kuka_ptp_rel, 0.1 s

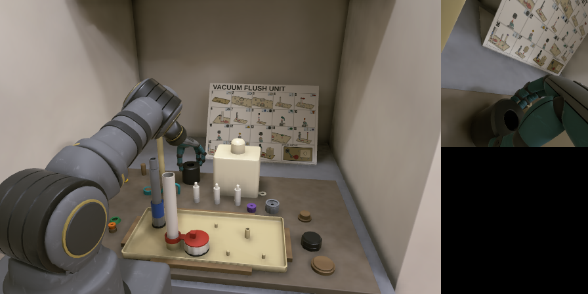R joints 14 72 40 56 -84 55 86, 679 -18 77, 0 0 -100, 74 -68 0, 54, tips 13 6 105, 17 73 106, 3 73 105. Torso joints 573. Base. Camera -222 -237 541, 91 12 -40, 13 -99 0

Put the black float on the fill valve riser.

PTP_REL {A1 0.14, A2 -0.12, A3 0.04, A4 0.04, A5 0.07, A6 0.00, A7 -0.15}
GRIP(38.2)
SET_thumb({thumb_x 0.0, thumb_y -1.3, thumb_z 0.1})
